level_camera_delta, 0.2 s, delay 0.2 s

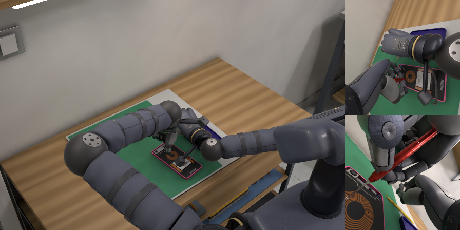R 26 961 1056, -26 64 73, -52 -72 45, 0, tips 35 65 102, 21 42 64, 5 40 64, -10 38 59, -22 38 55. L 7 952 910, -8 98 -20, -1 -20 -98, 0, tips 18 -36 106, 18 -57 108, 6 -45 63, -10 -43 56, -22 -42 51. Base. Camera 1796, 2 66 75, 100 -2 0

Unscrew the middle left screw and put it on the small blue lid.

R500500500t500500500i500500501m500500500r500500500l500500500 L500502500500500500500t501491495i501506497m500500500r500501500l500500500 B500500500
